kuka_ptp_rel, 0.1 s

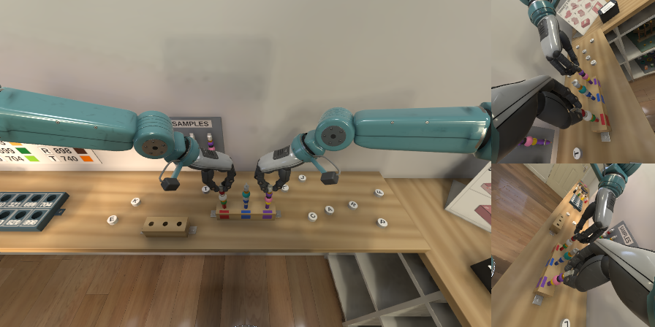R joints 102 38 -108 106 100 -39 -15, 454 -68 140, 1 -1 -100, 24 97 -1, 6, tips 14 36 124, 24 58 126, 6 57 125. L joints 112 35 -122 110 89 -29 10, 454 67 140, 0 0 -100, -43 90 0, 6, tips 14 -37 124, 24 -57 125, 6 -57 124. Torso joints 349. Base. Head 0 45. Camera 135 -1 548, 71 0 -71, 0 -100 0

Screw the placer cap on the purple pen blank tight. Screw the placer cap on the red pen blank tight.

R: PTP_REL {A1 1.88, A2 -0.29, A3 -1.97, A4 2.60, A5 -8.88, A6 0.08, A7 14.87}
R: GRIP(0.0)
L: PTP_REL {A1 -4.81, A2 0.60, A3 6.12, A4 -3.38, A5 5.93, A6 -5.45, A7 -13.18}
L: GRIP(0.0)
